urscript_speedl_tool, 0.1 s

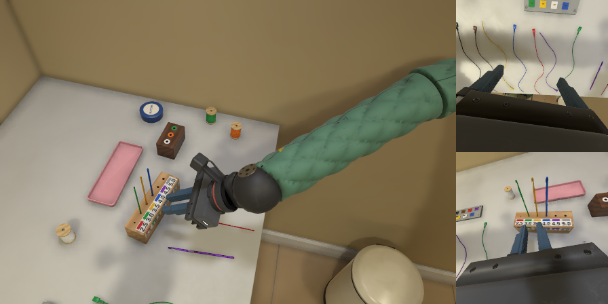R -73 649 345, -78 61 15, 17 -1 98, 19. L -150 570 7, 0 100 0, 37 0 93, 110. Camera 753, 6 80 60, 100 -7 0

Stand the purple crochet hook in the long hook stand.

speedl(in_tool([-0.059, -0.045, -0.036, 0.01, -0.80, -0.08]), a=5) # right
rq_move(204) # right
speedl(in_tool([0.000, 0.000, 0.000, 0.00, 0.00, 0.00]), a=5) # left
rq_move(0) # left
